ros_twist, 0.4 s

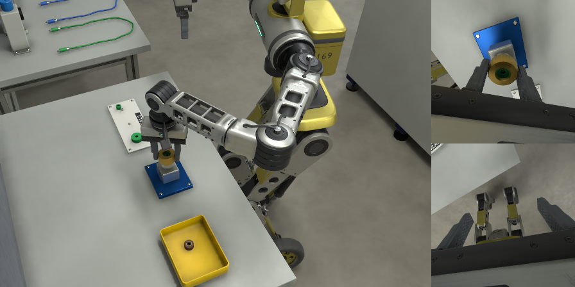R 322 -111 233, 0 0 -100, 0 -100 0, 110. L 418 295 97, 0 0 -100, 96 -26 0, 46. Base. Camera 456 1141 1054, -13 -67 -73, -99 17 2

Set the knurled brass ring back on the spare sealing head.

right_twist: {linear: {x: 0.000, y: 0.000, z: 0.000}, angular: {x: 0.00, y: 0.00, z: 0.00}}
right_gripper: {position: 0.110}
left_twist: {linear: {x: -0.001, y: 0.001, z: 0.000}, angular: {x: 0.00, y: 0.00, z: -2.08}}
left_gripper: {position: 0.035}
cmd_vel: {linear: {x: 0.000, y: 0.000}, angular: {z: 0.000}}
